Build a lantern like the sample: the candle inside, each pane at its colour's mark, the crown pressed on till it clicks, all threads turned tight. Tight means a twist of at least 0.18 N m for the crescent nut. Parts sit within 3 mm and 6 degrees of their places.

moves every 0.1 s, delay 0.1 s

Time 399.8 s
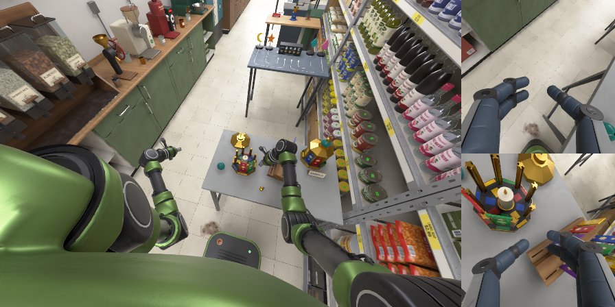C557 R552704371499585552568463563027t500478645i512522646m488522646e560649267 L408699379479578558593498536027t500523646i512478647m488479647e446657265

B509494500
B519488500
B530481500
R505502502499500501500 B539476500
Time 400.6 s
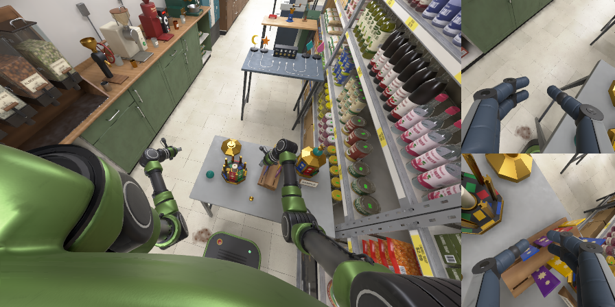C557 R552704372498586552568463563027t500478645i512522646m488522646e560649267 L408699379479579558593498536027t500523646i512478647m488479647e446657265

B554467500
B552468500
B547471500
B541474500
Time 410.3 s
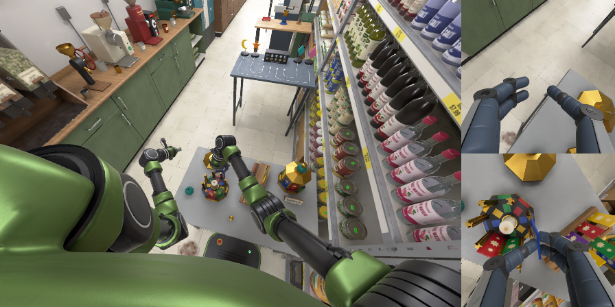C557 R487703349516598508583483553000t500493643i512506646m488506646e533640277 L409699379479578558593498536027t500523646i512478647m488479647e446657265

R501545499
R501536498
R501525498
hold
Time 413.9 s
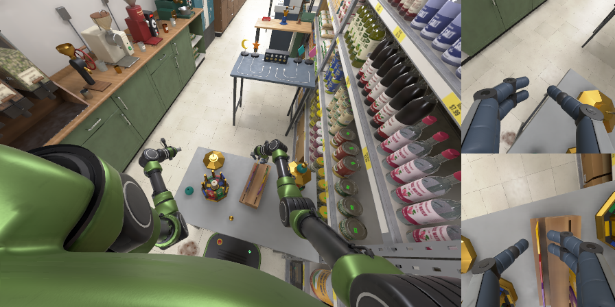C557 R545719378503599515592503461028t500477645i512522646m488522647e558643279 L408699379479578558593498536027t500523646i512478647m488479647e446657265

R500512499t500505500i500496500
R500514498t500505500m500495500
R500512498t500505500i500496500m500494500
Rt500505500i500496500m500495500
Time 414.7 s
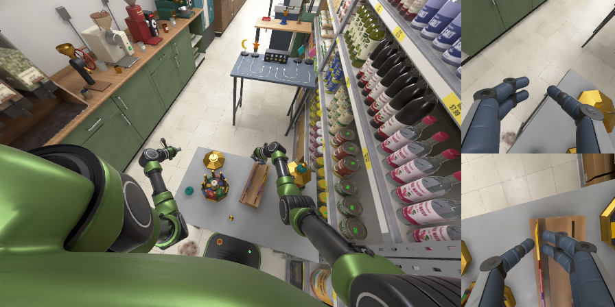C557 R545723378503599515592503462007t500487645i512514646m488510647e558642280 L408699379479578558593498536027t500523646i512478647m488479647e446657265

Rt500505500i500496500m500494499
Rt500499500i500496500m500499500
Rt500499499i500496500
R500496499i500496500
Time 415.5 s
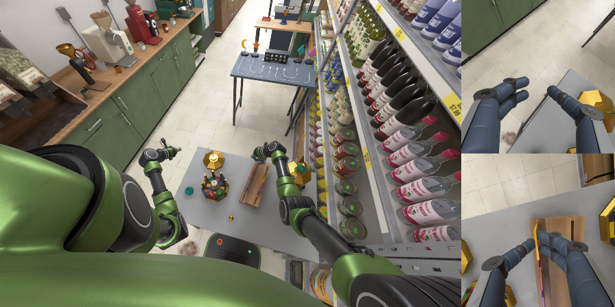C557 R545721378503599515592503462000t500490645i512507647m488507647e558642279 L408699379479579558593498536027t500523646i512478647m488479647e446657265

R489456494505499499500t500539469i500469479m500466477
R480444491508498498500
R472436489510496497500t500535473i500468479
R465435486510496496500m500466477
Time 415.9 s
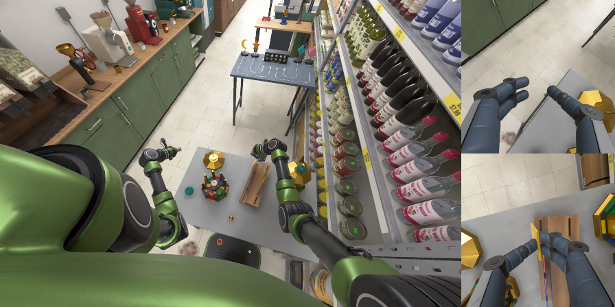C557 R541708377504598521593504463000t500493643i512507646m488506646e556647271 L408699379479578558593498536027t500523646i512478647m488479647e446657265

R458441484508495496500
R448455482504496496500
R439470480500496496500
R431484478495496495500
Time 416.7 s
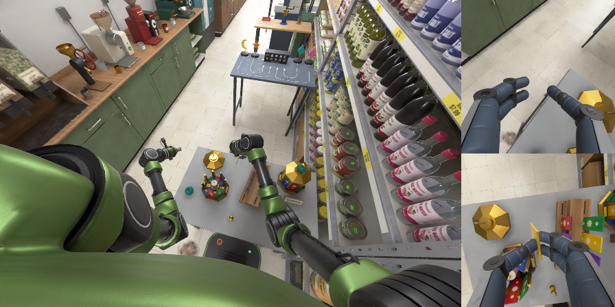C557 R506688366512597521596494472000t500493643i512507646m488506646e542647269 L408699379479579558593498536027t500523646i512478647m488479647e446657265

R456498485490497494500
R474499490494498496500
hold
hold
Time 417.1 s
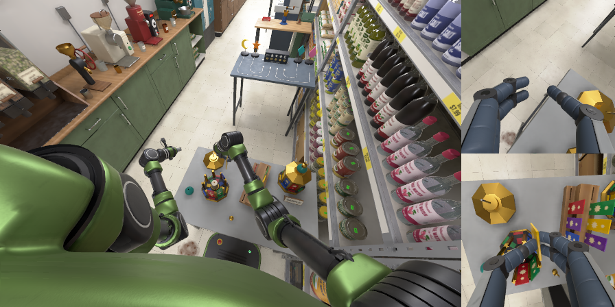C557 R492688361519598512596485476000t500493643i512507646m488506646e536643273 L409699379479579558593498536027t500523646i512478647m488479647e447657265

hold
Rt500535474i500468478m500465476
hold
R499499498
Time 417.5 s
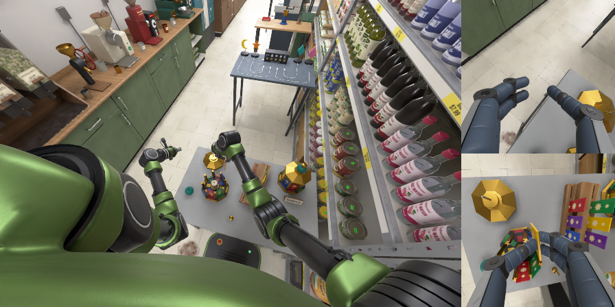C557 R491688361519598511596484476000t500493643i512506646m488506646e536643273 L409699379479578558593498536027t500523646i512478647m488479647e446657265

R492499495
R483499490499500500500
R470499484
R460499479499500499500
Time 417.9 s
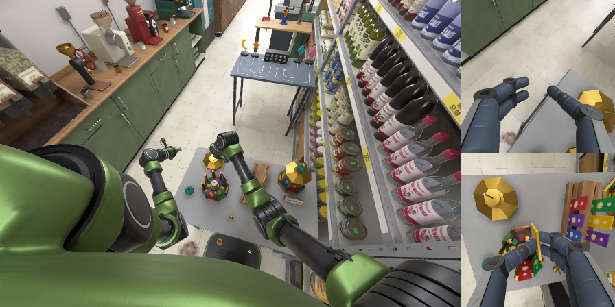C557 R487688359519598511596484476000t500493643i512506646m488506646e534643272 L409699379479578558593498536027t500523646i512478647m488479647e446657265

R452499475
R449499473
R448499473499500499500
R449500473
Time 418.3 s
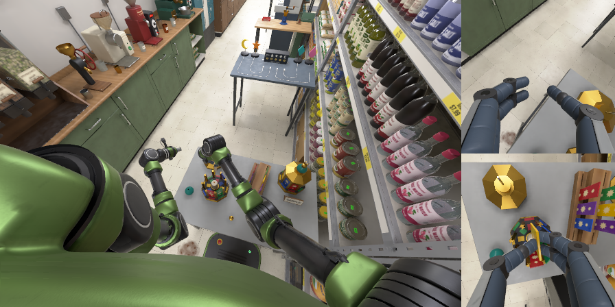C557 R473688351520597510596483477000t500493643i512506646m488506646e528642271 L409699379479579558593498536027t500523646i512478647m488479647e446657265

R454500476
R462503479
R474505485500500500500t500534475i500467477
R484509491
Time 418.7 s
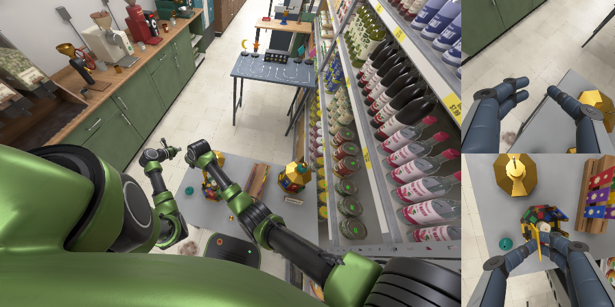C557 R460689345521597509596482477000t500493643i512506646m488506646e522639270 L409699379479579558593498536027t500523646i512478647m488479647e447657265

R493512495
R498513497
R500513498
R501512498
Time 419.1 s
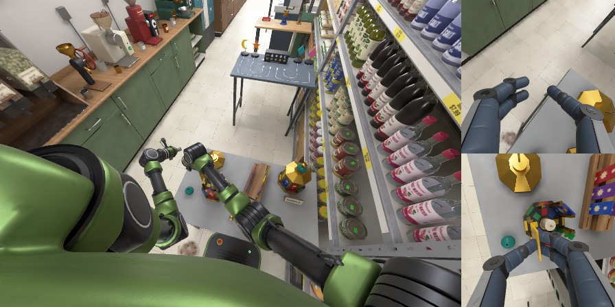C557 R458693344521597509596482477000t500493643i512506646m488506646e521639270 L409699379479579558593498536027t500523646i512478647m488479647e447657265

R501510499
R501508499
hold
hold
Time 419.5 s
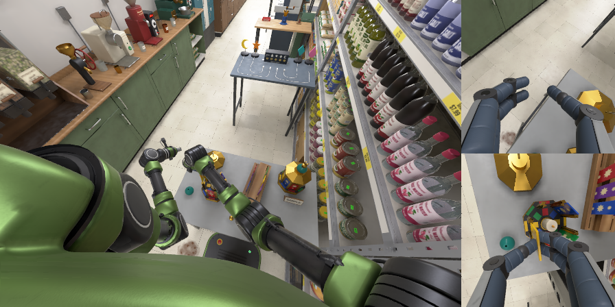C557 R458696344521597509596482477000t500493643i512506646m488506646e521639270 L409699379479578558593498536027t500523646i512478647m488479647e447657265

hold
hold
R500506498
R500515498t500534476i500467476m500465474
R500529498
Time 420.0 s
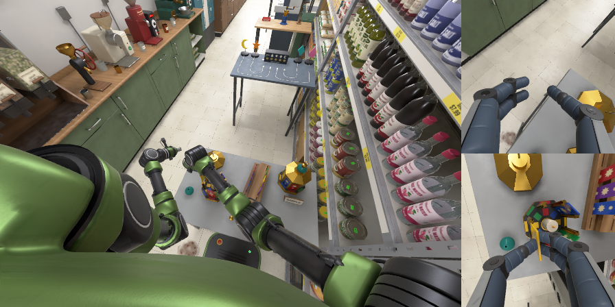C557 R458698344521597509596482477000t500493643i512506645m488506646e521639270 L409699379479578558593498536027t500523646i512478647m488479647e446657265

R501540499
R501546499
R501545499
R501536498
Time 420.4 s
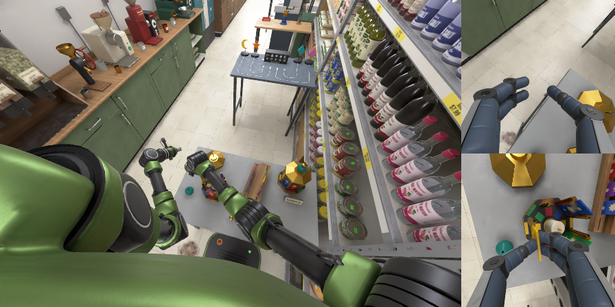C557 R458711344521597509595481477000t500493643i512506645m488506646e519638271 L409699379479578558593498536027t500523646i512478647m488479647e447657265

R501525498
hold
hold
hold
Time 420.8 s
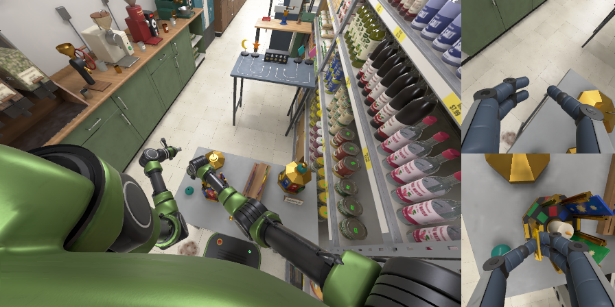C557 R458717344521597509596482477000t500493643i512506645m488506646e519637272 L409699379479578558593498536027t500523646i512478647m488479647e447657265

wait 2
R501501499t500518490i500481490m500480489
R501502499t500499500i500499500m500499500
Rt500499500i500501500m500501500
Rt500498500i500503500m500503500
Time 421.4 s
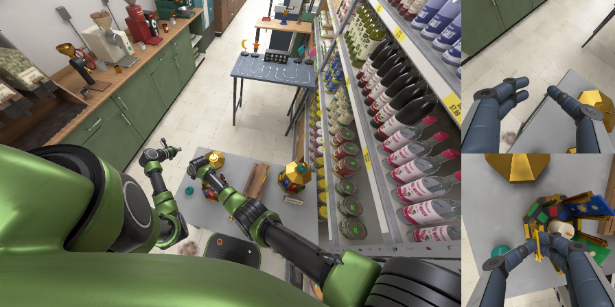C557 R458718344521597509596482477000t500490644i512507646m488507647e518637272 L409699379479579558593498536027t500523646i512478647m488479647e447657265

R502494499t500498500i500503500m500503500
R505488499501500501500t500492501i500509500m500511500
R516479498505500505500t500486501i500512500m500513500
R532473497510501510500t500490501
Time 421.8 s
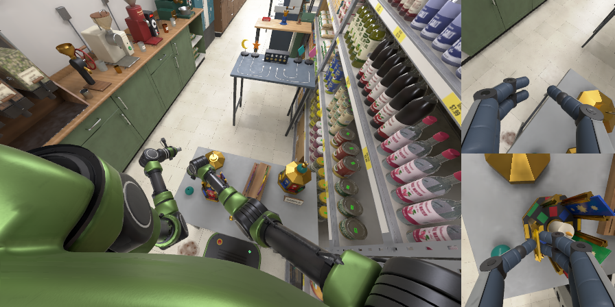C557 R458716344520597510596482477011t500485644i512513646m488514647e521639270 L409699379479579558593498536027t500523646i512478647m488479647e447657265

R552472495517502516500t500495501
R568472494521503520500
R578474493523503520500
R582475494522503518500
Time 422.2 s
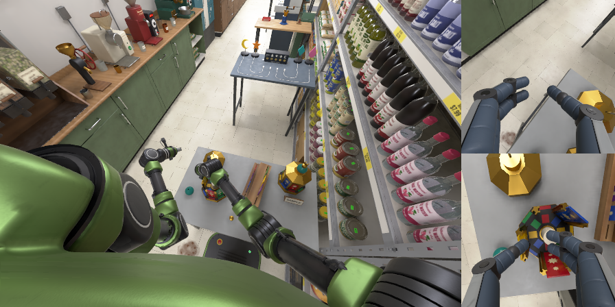C557 R473708344505597525596502474027t500477645i512521646m488522647e541653252 L409699379480579558593498536027t500523646i512478647m488479647e447657265

R583479495519503514500
R583484496514503509500
R583491497508503505500
R584496498502503501500t500499500
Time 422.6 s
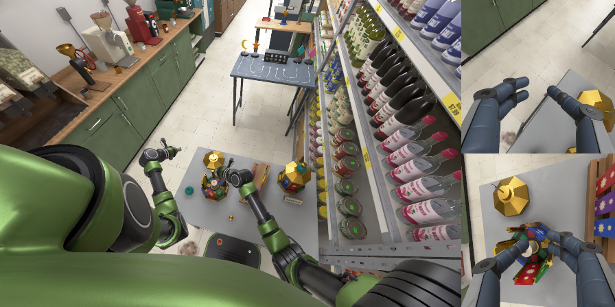C557 R497702344491590543594522473027t500477645i512521646m488522647e555657235 L408699380479578559593498536027t500523646i512478647m488479647e446657265

R583502498494503498500
R583506499487503497500
R583510499480503496500
R582512500474503496500
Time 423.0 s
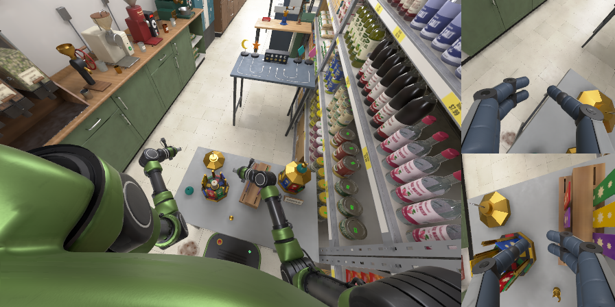C557 R522703344493592538593520469028t500477645i512521646m488522647e557657233 L408699380480578559593498536027t500523646i512478647m488479647e446657265

R576514500472503497500
R567515500472503498500
R549514500478503499500
R531512499485502500500
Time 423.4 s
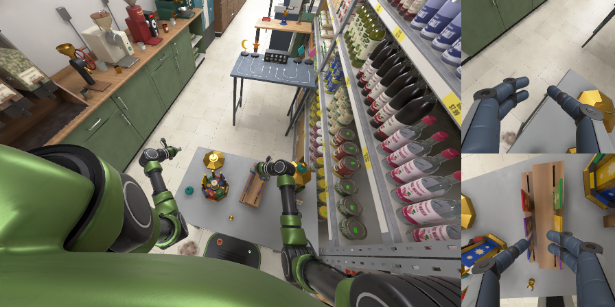C557 R545708344496599511593508463028t500477645i512521646m488522647e559656246 L408699380479579558593498536027t500523646i512478647m488479647e446657265

R516508498
hold
hold
hold
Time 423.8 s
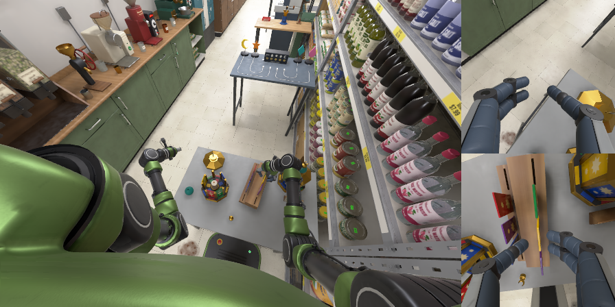C557 R550710343496600501592504461028t500477645i512521646m488522647e560655250 L408699379479578558593498536027t500523646i512478647m488479647e446657265

hold
hold
hold
R500506499t500504500i500497501m500496500
R500512499t500505500i500496501m500495500
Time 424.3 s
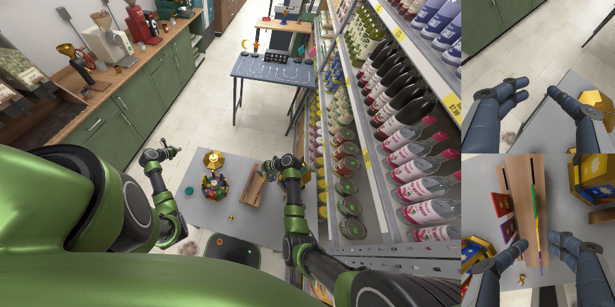C557 R550710344496600501592504461028t500477645i512521646m488522647e560655250 L408699379479579558593498536027t500523646i512478647m488479647e446657265

R500515499t500505500i500496500m500495500
R500513499t500505500i500494500m500495500
Rt500505500i500494500m500495500
Rt500505500i500495500m500495500
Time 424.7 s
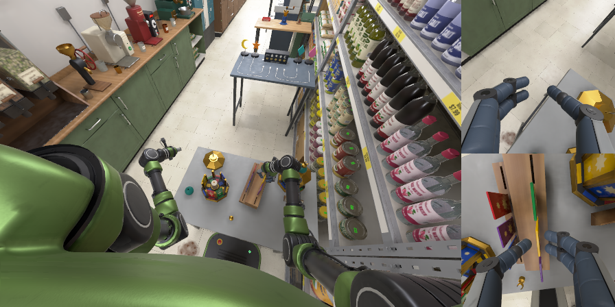C557 R550715344496600501592504461016t500483645i512516647m488516647e560655250 L408699379479578558593498536027t500523646i512478647m488479647e446657265

Rt500505500i500494500m500495500
Rt500505500i500494500m500495500
Rt500505500i500494500m500495500
Rt500505500i500494500m500494500
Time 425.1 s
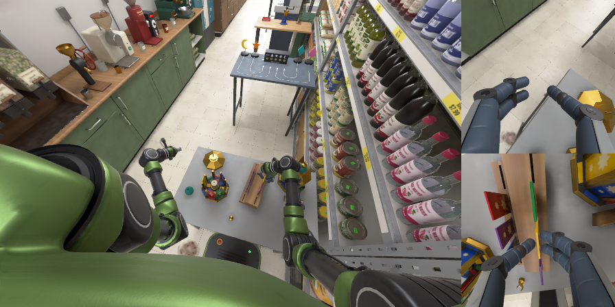C557 R550715344496600501592504461004t500489645i512509647m488510647e560655250 L408699379479578558593498536027t500523646i512478647m488479647e446657265

Rt500501500i500499500m500494500
Rt500516491i500487493m500488494
R501496499t500531478i500474484m500476485
R501492499t500540466i500466476m500468477
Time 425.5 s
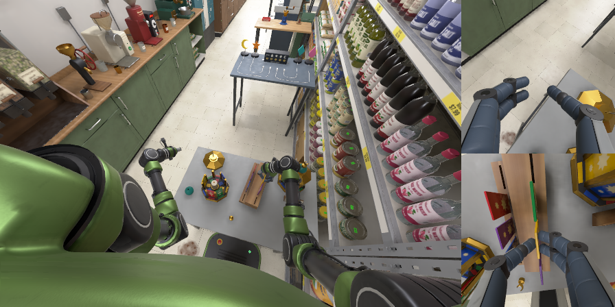C557 R550715344497600501592504461000t500491645i512507647m488507647e560655250 L408699379479578558593498536027t500523646i512478647m488479647e446657265

R500486499501500499500t500538469i500467478
R498481498
R492469497504499499500t500537471i500466478
R485457495508498499500
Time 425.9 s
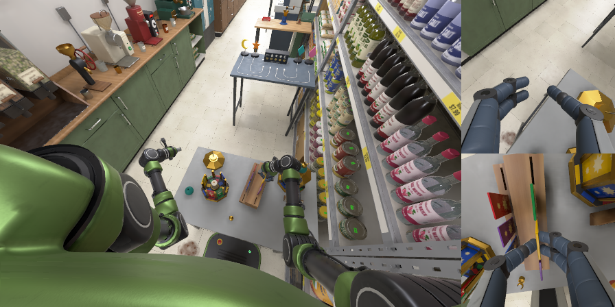C557 R550711344498600502592503461000t500493644i512507646m488507646e559655249 L408699379479578558593498536027t500523646i512478647m488479647e446657265

R473447493512496498500
R462444491515495497500
R449451489513494497500
R439462489509494497500
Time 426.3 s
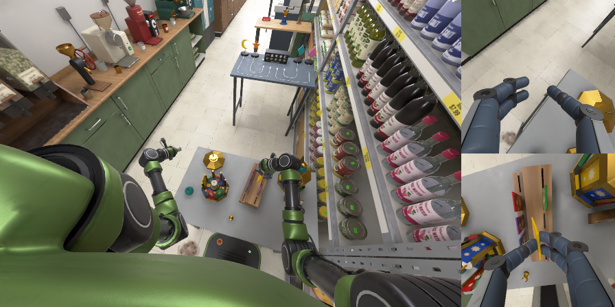C557 R542696342500599514594505465000t500493643i512507646m488507646e557657242 L408699379479578558593498536027t500523646i512478647m488479647e446657265

R430477488501494496500
R424487489494494494500
R422495490487494492500
R424497490483494490500
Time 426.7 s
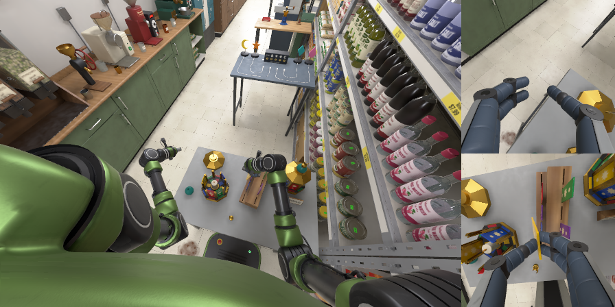C557 R521689339504599516596501472000t500493643i512507646m488507646e553656245 L408699380479578558593498536027t500523646i512478647m488479647e446657265

R437499491483495490500
R452498492486496491500
R472498494491498494500
R486498496
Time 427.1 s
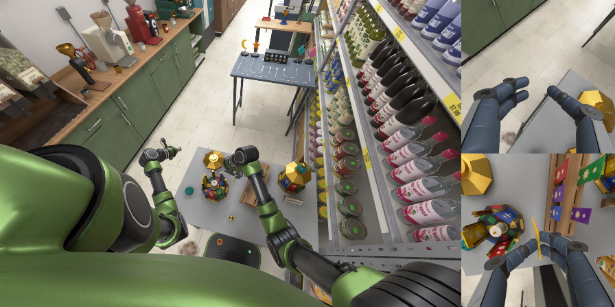C557 R502688336514599499596486478000t500493643i512507646m488507646e545652256 L409700379479579558593498536027t500523646i512478647m488479647e446657265

hold
Rt500536472i500466477m500467478
R501500499
hold
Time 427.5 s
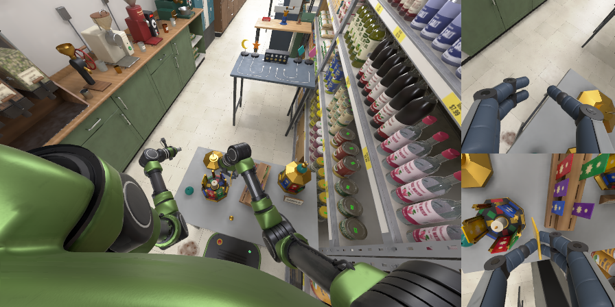C557 R500688335516599497596484479000t500493643i512507646m488507646e544652257 L409699379479578558593498536027t500523646i512478647m488479647e446657265

R499500500
R492500501500500501500
R484500502499500502500
R476501503
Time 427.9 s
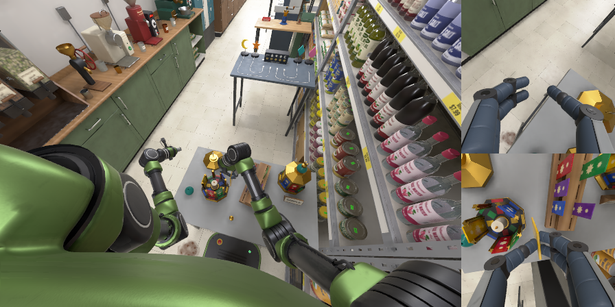C557 R499689336516599497596484479000t500493643i512507646m488507646e543651258 L409699379479579558593498536027t500523646i512478647m488479647e446657265

R473502503499500502500
R477505502
R485509501
R492511500500500501500
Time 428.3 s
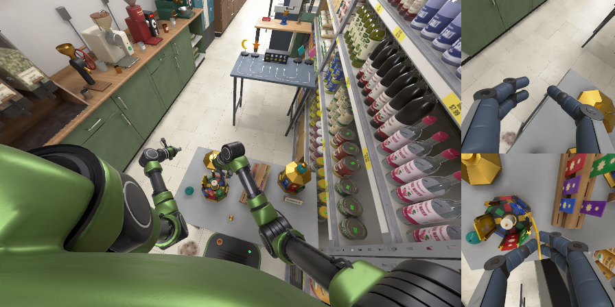C557 R491690337514599495597485479000t500493643i512507646m488507646e540650261 L409699379479579558593498536027t500523646i512478647m488479647e446657265

R498513499
R500513499
R501513499
R501510499
